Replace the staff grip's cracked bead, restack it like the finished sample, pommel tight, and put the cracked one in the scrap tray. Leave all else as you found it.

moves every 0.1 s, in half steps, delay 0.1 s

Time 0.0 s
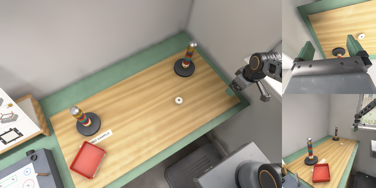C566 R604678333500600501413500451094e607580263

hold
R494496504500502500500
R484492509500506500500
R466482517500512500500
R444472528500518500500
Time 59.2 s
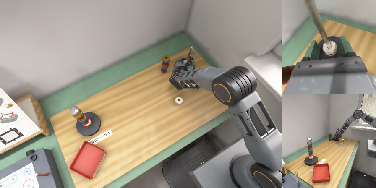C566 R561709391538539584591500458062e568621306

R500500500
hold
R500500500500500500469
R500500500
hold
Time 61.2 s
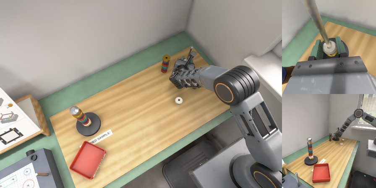C566 R561704391538539584591500458038e569619306

R500396500
R500390500
R502388501
R500388500
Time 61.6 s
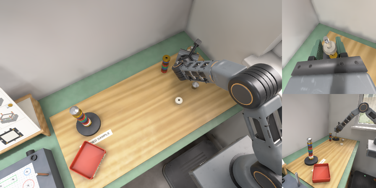C566 R561682391538539584591500459038e573606298

R501408498
R495430496498498499500
R477462481496496500500
R459486463496492500500
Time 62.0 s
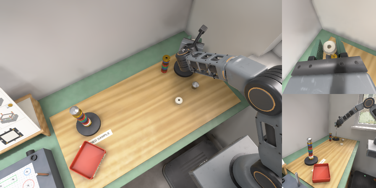C566 R561665391538540584591500459038e578596290

R438508444494488500500
R425520433494486500500
R418526423492484499500
R418528423492482499500
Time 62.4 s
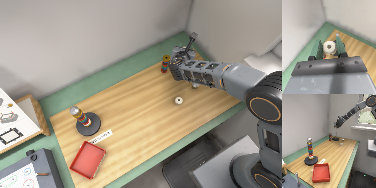C566 R546666378530544585595498468038e575593284

R418528423489482500500
R417528425489484500500
R417526425491484501500
R417526425491484501500
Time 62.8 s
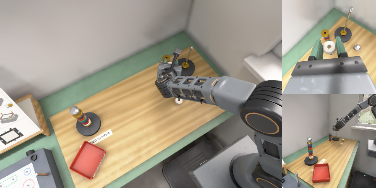C566 R531671363520549585598496479038e569592278

R418528423491484501500
R418528423492482499500
R418528423490482498500
R418526423489484500500
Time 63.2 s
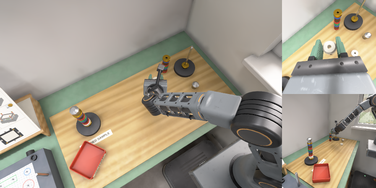C566 R511678344509554583600495493038e562594272

R418528423491484501500
R418526423491482501500
R418526423489482500500
R418526423491482501500
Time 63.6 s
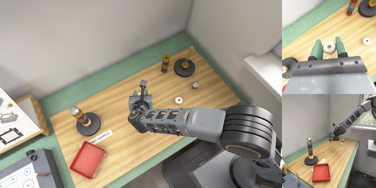C566 R494683328499560580600495505038e555597266

R418528423491484501500
R418526423492484499500
R418526423492482499500
R419526422491482501500
